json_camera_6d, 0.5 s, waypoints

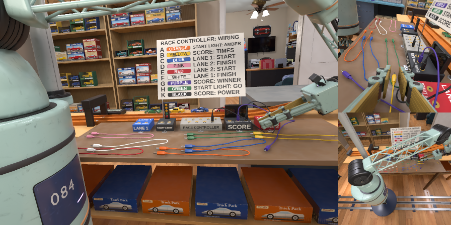R 370 35 757, -83 46 32, 22 -26 94, 20. Base. Camera 303, -7 -97 -25
{"arm": {"position": [0.370, 0.035, 0.757], "rotation": [-0.518, -0.848, -0.111, 0.224, -0.259, 0.939], "gripper": 0.020}, "base": [0.000, 0.000, 0.000]}

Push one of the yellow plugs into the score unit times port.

{"arm": {"position": [0.362, 0.057, 0.767], "rotation": [-0.519, -0.846, -0.117, 0.217, -0.264, 0.940], "gripper": 0.020}, "base": [0.000, 0.000, 0.000]}
